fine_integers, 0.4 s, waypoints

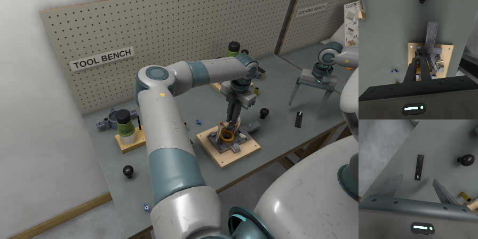R 441 -559 62, -1 0 -100, 82 58 -1, 104. L 516 -206 76, 0 0 -100, -98 -20 0, 13. Base. Camera 38 309 761, 61 -34 -71, -49 -87 0
44123,-55853,6210,-14411,-27861,65,10424,51638,-20606,7552,24321,-19877,67,1269,0,0,0

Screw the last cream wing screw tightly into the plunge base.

44116,-55853,6217,-14412,-27862,63,10424,51973,-20600,8179,28682,-12984,-176,2153,3,-13,-4
